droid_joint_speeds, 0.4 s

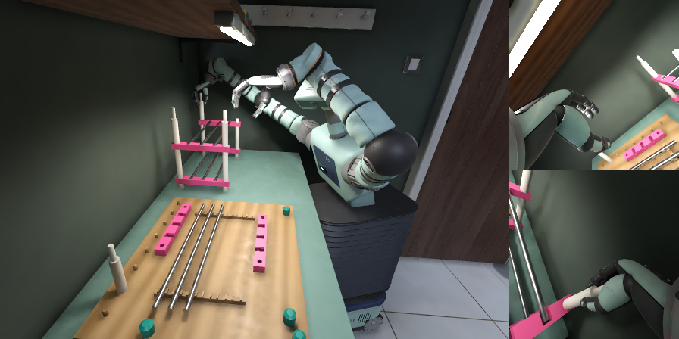R joints 123 80 -58 46 126 -110 23, 656 -475 289, -1 0 -100, 99 17 -1, 15, tips 12 24 105, 18 52 106, 3 52 106. L joints 143 83 -63 111 115 -101 86, 537 170 385, 41 -8 -91, -89 16 -42, 43, tips 9 -11 104, 18 -67 106, 4 -67 105. Torso joints 73. Base. Camera 654 813 512, -20 -88 -42, -98 21 4

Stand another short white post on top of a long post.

[-0.03, 0.02, 0.00, 0.04, 0.00, 0.02, 0.00, 0.99, -0.002, -0.021, 0.003, 0.000, 0.008, 0.001, -0.001, 0.011, 0.003, 0.00, 0.00, 0.00, 0.00, 0.00, 0.00, 0.00, 0.46, 0.000, 0.000, 0.000, 0.000, 0.000, 0.000, 0.000, 0.000, 0.000, 0.000, 0.000, 0.000, 0.000]
